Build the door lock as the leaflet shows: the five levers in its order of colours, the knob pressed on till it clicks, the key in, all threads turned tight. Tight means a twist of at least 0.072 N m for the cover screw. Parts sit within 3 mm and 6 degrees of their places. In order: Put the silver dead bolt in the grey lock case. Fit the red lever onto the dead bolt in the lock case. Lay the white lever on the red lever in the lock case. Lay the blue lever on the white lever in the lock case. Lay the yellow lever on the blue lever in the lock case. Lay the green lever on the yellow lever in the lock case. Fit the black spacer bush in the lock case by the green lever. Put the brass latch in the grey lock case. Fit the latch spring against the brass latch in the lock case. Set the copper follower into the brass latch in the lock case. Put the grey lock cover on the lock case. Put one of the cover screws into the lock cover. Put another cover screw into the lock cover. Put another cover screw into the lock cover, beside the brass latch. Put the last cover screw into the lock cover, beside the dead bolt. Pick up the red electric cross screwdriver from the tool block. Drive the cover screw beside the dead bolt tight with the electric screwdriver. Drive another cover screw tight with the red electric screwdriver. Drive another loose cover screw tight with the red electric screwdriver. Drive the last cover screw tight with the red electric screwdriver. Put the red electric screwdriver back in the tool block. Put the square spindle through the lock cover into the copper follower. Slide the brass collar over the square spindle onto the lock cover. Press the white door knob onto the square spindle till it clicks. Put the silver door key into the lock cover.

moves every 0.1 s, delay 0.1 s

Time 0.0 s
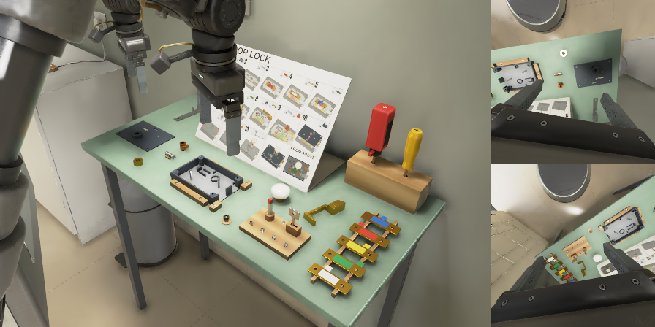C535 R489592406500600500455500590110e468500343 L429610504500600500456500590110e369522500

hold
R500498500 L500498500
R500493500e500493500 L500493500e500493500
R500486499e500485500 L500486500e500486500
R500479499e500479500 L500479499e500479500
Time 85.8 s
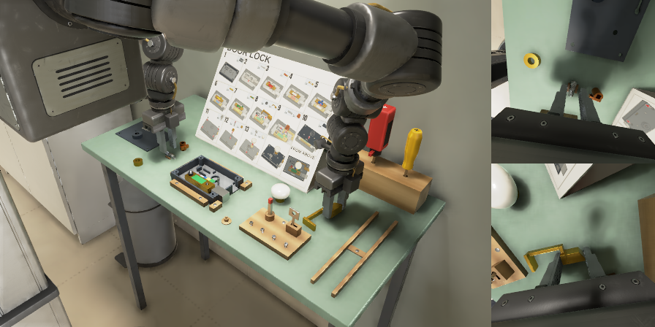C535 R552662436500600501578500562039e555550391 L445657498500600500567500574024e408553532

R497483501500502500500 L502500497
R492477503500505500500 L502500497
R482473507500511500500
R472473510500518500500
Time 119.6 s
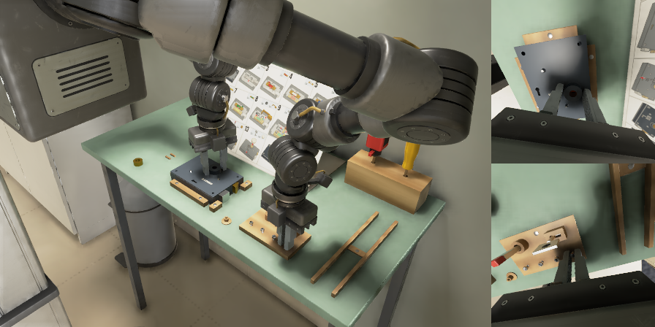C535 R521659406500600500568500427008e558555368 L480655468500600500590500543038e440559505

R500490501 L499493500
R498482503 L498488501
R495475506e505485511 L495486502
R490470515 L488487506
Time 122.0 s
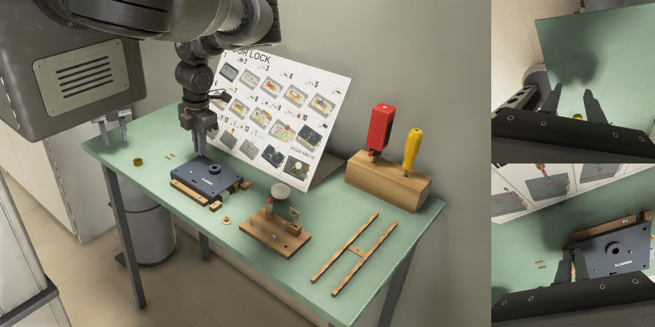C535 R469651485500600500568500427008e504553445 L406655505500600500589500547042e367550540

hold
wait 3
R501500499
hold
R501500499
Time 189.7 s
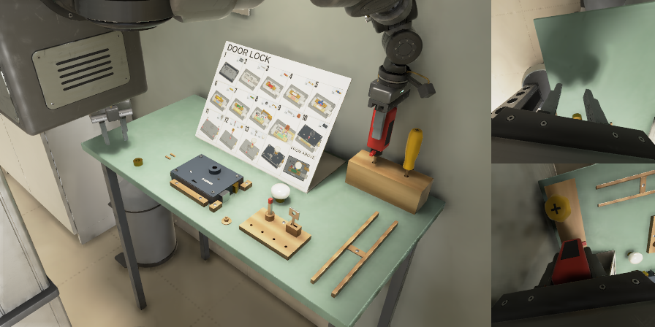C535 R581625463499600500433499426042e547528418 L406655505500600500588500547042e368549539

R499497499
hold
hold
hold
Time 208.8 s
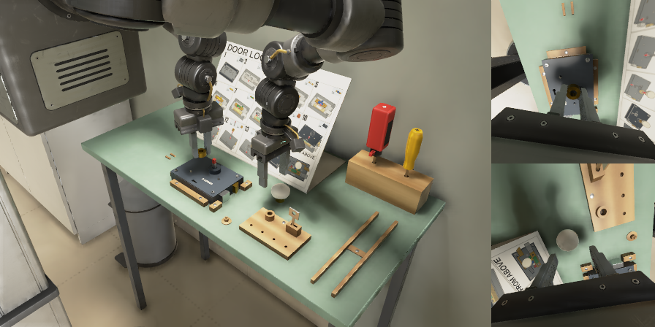C535 R518649450500600500427500431061e548545410 L474644470499600500588501547023e439548512

L511503496
R501500500 L504502498
L501501500
R500500500
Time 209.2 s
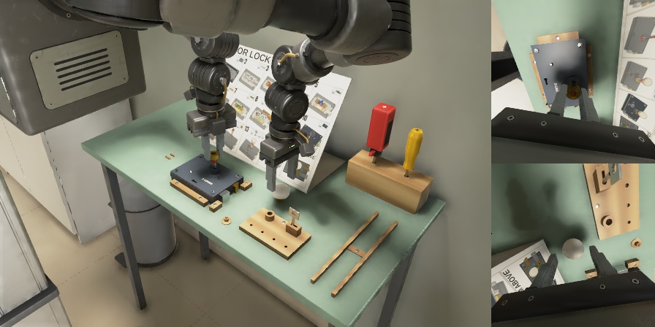C535 R522650448500600500427500432061e549545407 L480644468500600500588500547023e443548508

L500500500
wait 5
L500501500
L500504500500499500500
R499503500 L500509500
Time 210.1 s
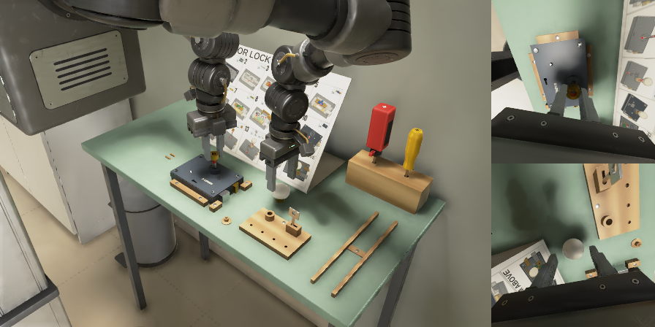C535 R522650448500600500427500432061e549545407 L480644468500600500589500547023e443548507

R499507500 L500514500
R499518500 L500516500
R500525500 L500516500
R500520500 L500510500
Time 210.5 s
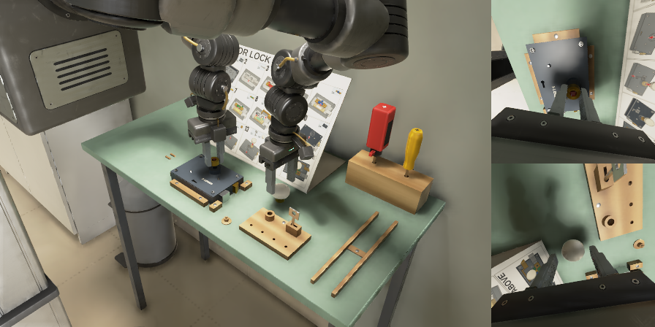C535 R521654449500600500427500432061e548547408 L480650468499600500588500547023e443552506

R500508500 L500504499
hold
hold
hold
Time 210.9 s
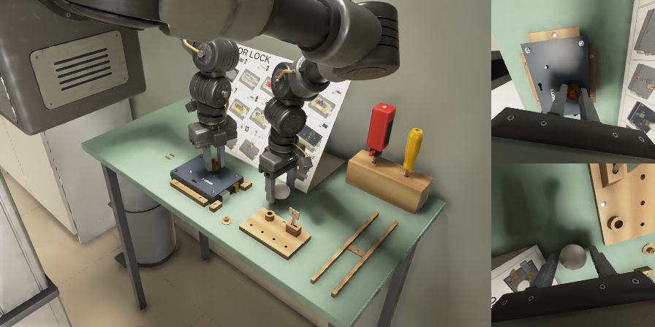C535 R521659448500600500427500432061e546551408 L480652468500600500588500547023e442553505

R500500500500500500460
R500500500500500500460
R500500500500500500460
R500500500500500500460
R500500500500500500460
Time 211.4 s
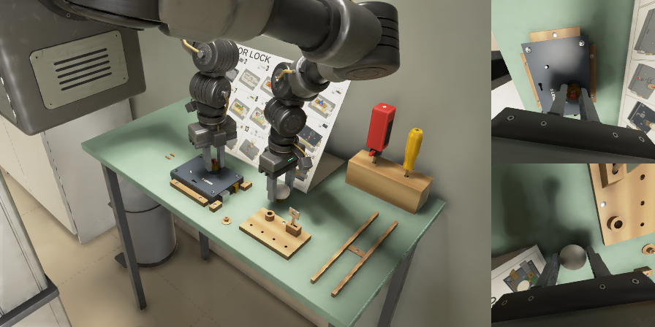C535 R521659448500600500427500432045e546551408 L480652468500600500588500547023e442553505

R500500500500500500490
R500500500500500500490
R500500500500500500490
hold
hold
L500501500
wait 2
L500501500500500500510
L500501500500500500508
hold
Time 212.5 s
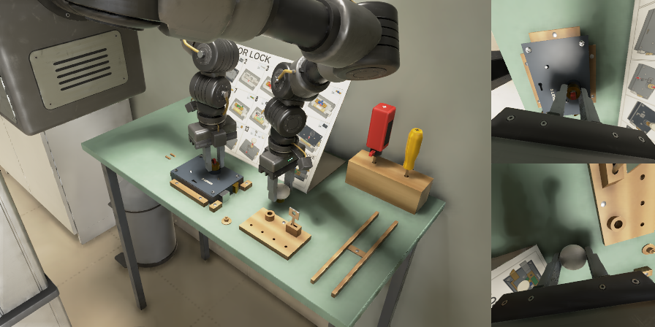C535 R521659448500600500427500432045e546551408 L480652468500600500588500547023e442553505

hold
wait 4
R500497500 L500496500
R500493500 L499492500
R497488502 L499489501
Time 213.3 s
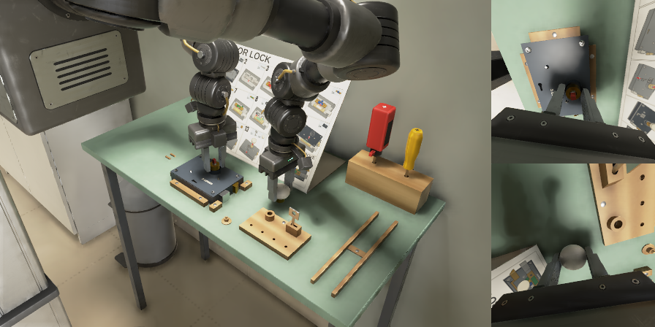C535 R521659448500600500427500432045e547551408 L480652468500600500588500547031e442553505

R492483503 L497488503500500500503
R484480508 L492488508
R476479512e493489518 L485491514500500500507
R464480517e486490527 L477493522
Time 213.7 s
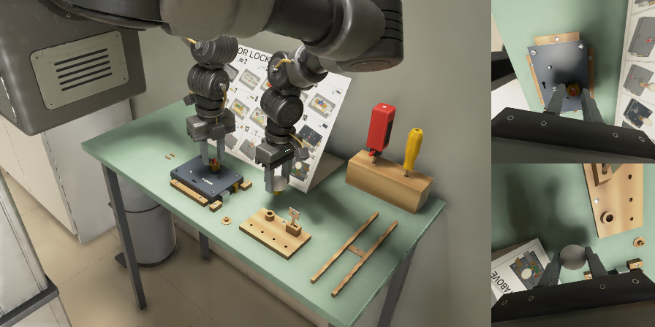C535 R518652450500600500427500432045e547547409 L479647469500600500588500547031e441550508

R456479521 L470493529500500500506
R449480525 L463493537
R446481526 L457493542500500500504e457488539
R450485523 L453493544e451486539
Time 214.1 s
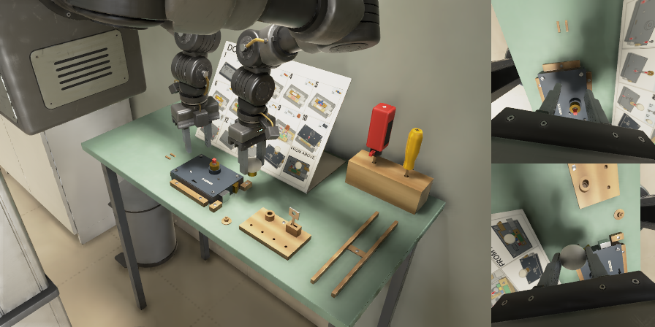C535 R501644458500600500427500432045e539544422 L467644481500600501588500547044e430548520

R458489519 L453493545e447486536
R470495514 L456493542e447487530
R479500510 L460493538e451486524
R489503505 L468493531
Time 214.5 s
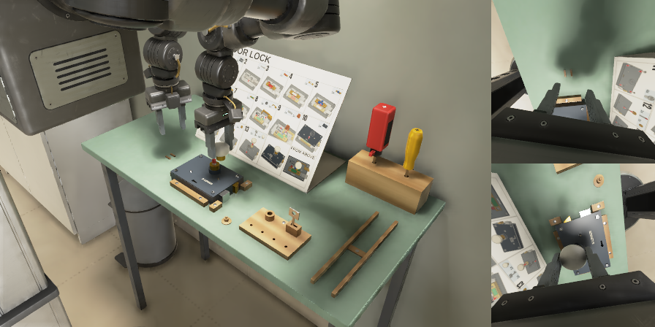C535 R483639467500600500427500432045e527544434 L447641499500600501588500547048e409542535

R495503502 L475494524499500500503
R499501500 L484495516
L491496510
L496498504
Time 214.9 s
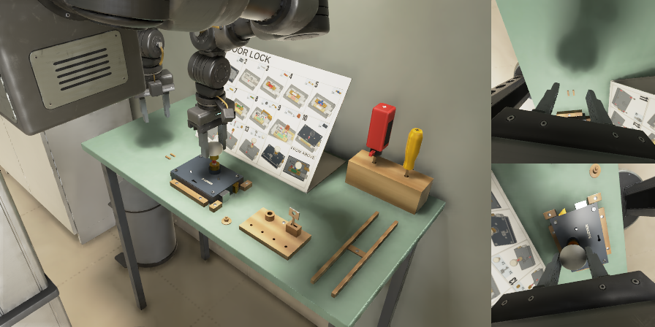C535 R480640468500600500427500432045e524545436 L436639510501600499588500547051e394538541

L498499501
hold
L500500500
hold
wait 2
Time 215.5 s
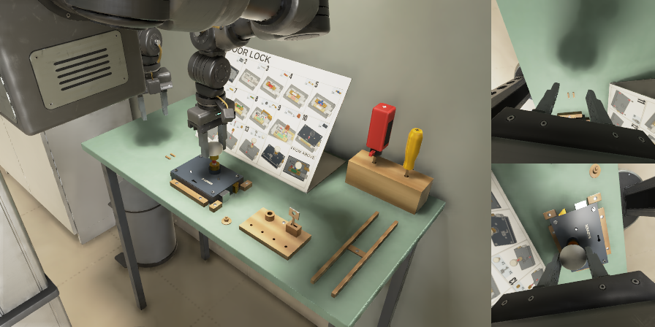C535 R480640468500600500427500432045e524545436 L435638511500600500588500547051e392537541

R500501500
R499504500
R499510500
R500515500
R500512500
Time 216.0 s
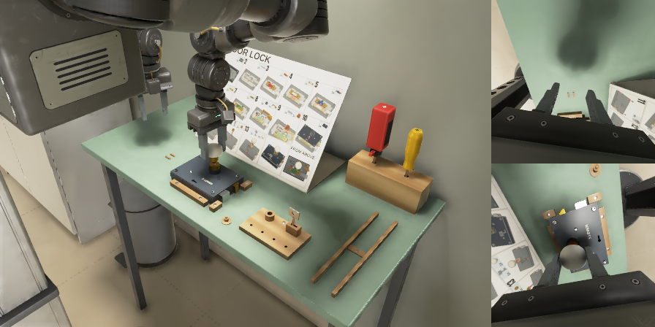C535 R480642468500600500427500432045e523547435 L435638511500600500588500547051e392537541

hold
R500503500
hold
hold
R500504499
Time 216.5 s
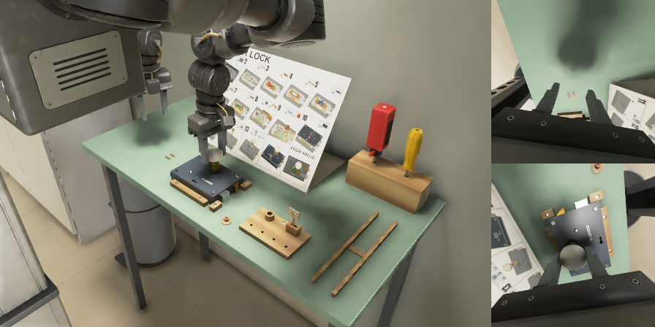C535 R480645468500600500427500432045e522548435 L435638511500600500588500547051e392537541

R500506499
R500508499
R500510499
hold
R501511499
hold
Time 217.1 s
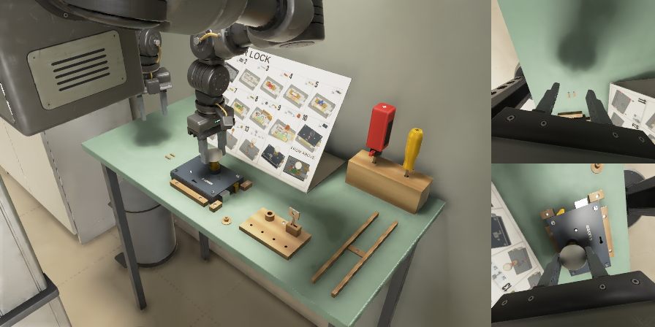C535 R479645468500600500427500432045e522548435 L435638511500600500588500547051e392537541

hold
R501507499
R501503499
R501499499
R501496499
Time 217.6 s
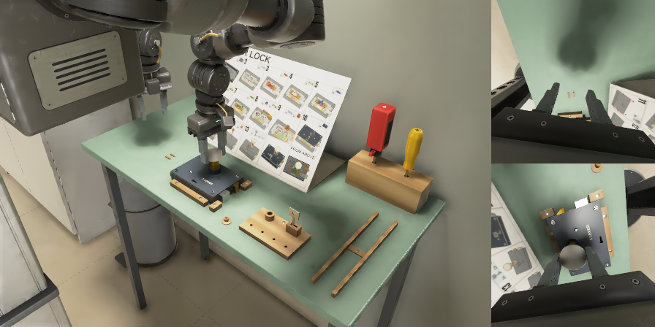C535 R479645468500600500427500432045e523549435 L435638511500600500588500547051e392537541

R501493499
R500492499
hold
R500498500
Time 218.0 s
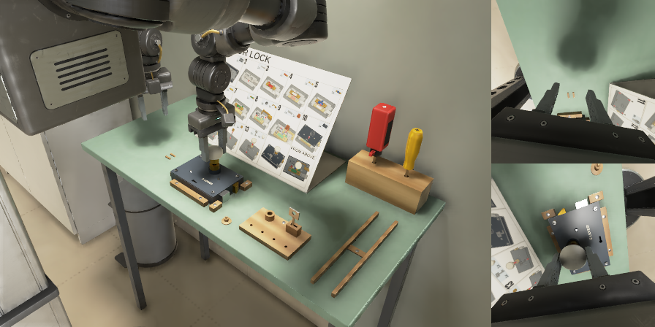C535 R480643468499600500427500432045e523547435 L435638511500600500588500547051e392537541

hold
R500499500
hold
hold
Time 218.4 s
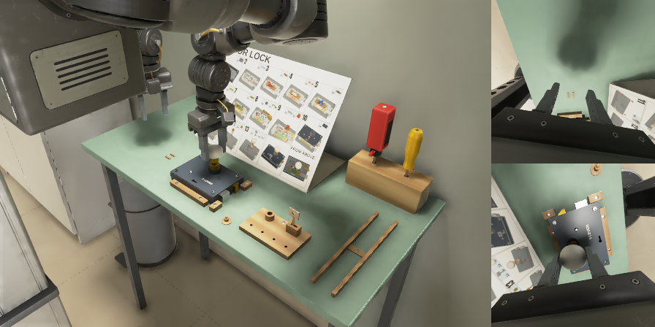C535 R480643468499600500427500432045e523547435 L435638511500600500588500547051e392537541

R500501500
R500504500
R500506500
R500506499
